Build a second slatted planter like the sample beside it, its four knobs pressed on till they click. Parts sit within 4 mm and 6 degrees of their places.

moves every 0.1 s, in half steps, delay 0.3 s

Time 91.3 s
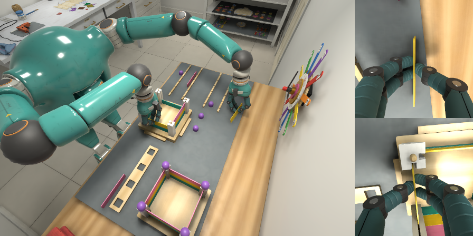C552 R471644356504600506549493587000t500494645i512507646m488508646e419581297 L563655378516598487575479437000t500508644i512494646m488495646e502588440

Rt500504499i500496499m500497499 L500484500
Rt500499500i500501500m500501500 L500468500
Rt500498500i500502500m500502500 L498452500500506502500
R500502500t500497500i500503500m500503500 L494442499503514504500
Rt500496500i500504500m500504500 L478438501505524503500
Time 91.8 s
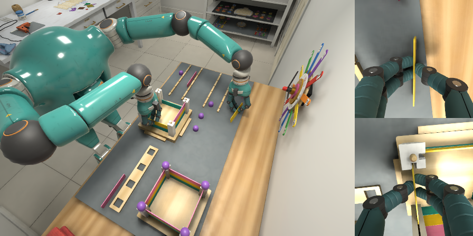C552 R471644356504600506549493587000t500493646i512507647m488508646e419581297 L563654378516598487575480437000t500508644i512494646m488495646e502588440

R500496500t500488500i500510500m500510500 L461438500505534503500
R500482500m500507500 L449444502505538505500
R500464500t500492500m500505500 L441452502505536505500
R500442500m500502500 L435458501507536505500
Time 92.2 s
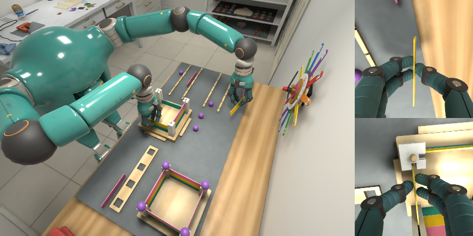C552 R471644356504600506549493587004t500490646i512510647m488511646e419581297 L561642378513598487569482430000t500508644i512494646m488495646e501583440

R500428498500502500500 L433462502507536505500
R494432489500514500500e484462501 L431468502507536505500
R489446478500526500500e473466489 L429472502507538503500
R482466463500532500500e467478478 L427476503507536503500
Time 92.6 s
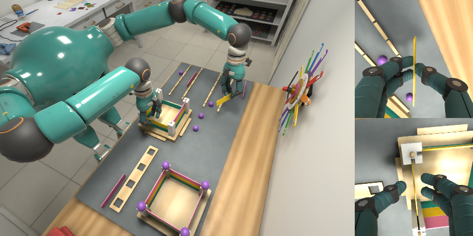C552 R471637356504600506549493587022t500480646i512519647m488518646e418578297 L548631379506599489547487413000t500508644i512494646m488495646e500576446

R476482452500536500500e459486468 L427478501507536503500
R475496446500536500500e456494464 L425482501509536502500
R475502446500536500500e456500464 L425484501508536500500
R474508444500536502500e456502466 L425486501508536500500
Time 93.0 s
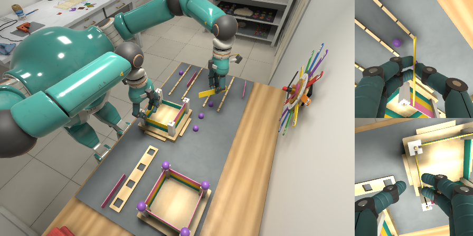C552 R469625351505600505562493578022t500480646i512519647m488519646e413572295 L532625380502600493522493403000t500508644i512494646m488495646e498572452

R475510446500536500500e455500468 L425490501508536500500
R475512446500536500500 L425496501508538500500
R475512448500536500500 L425502501508536500500
R475514448500536500500 L427512501508536498500e495490497
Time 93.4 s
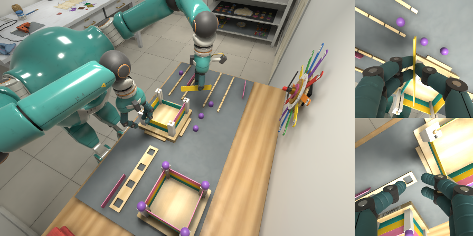C552 R463625339506600504581493558022t500480646i512519647m488519646e403571288 L516622380501600499495499400000t500508644i512494646m488495646e497568454

R475516448500536500500 L433522502506534499500e497492495
R475518448500536500500 L455530501504526499500
R477518448500538500500 L478532501504518499500
R477520448500536500500 L494522499
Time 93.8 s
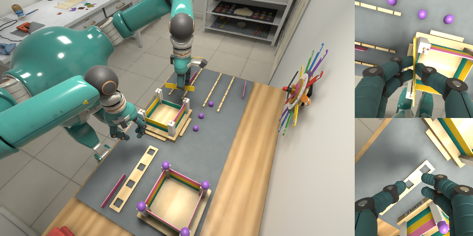C552 R457627328507600502594493534022t500480646i512519647m488519646e393572282 L499622381502600505468505405000t500508644i512494646m488495646e496566454

R475522448500536500500
R475524450500536500500 L500500500
R478524451500536500500
R478526453500536500500e462502492
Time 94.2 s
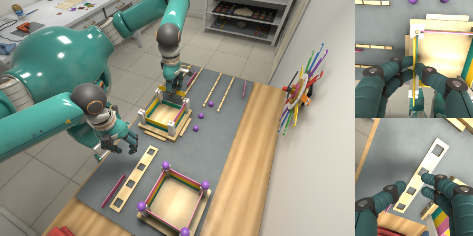C552 R451632317508600500599492507022t500480646i512519647m488519646e384574277 L493628381504600507454508411000t500508644i512494646m488495646e496567453

R478530453500536500500e462504492
R479532455500536500500 L500500500
R482538461500534500500
R488538474500526500500
